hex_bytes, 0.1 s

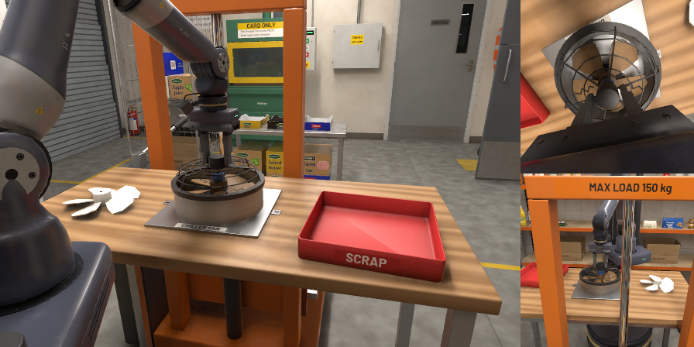R -110 243 820, 1 100 0, -94 1 35, 46. Base. Camera 373, -1 33 95, 100 2 0

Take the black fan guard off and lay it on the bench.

807800806800800800F10800800800
